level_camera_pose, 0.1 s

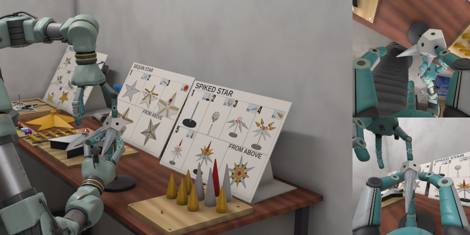R -188 461 1524, 17 -47 87, 84 53 12, 39, tips 0 -28 146, 23 13 146, -24 14 146. L -241 392 1574, 6 100 1, 100 -6 8, 113, tips 0 64 147, 57 -33 147, -56 -33 147. Base. Camera 595, 0 25 97, 100 0 0
R453615631517453587584553512039t500500500i500500500m500500500 L440598644506600501600494508113t500500500i500500500m500500500 B500500500

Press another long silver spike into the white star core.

R452617628517453587584553512040i501500500 L439601644500600500600500509098t500491501
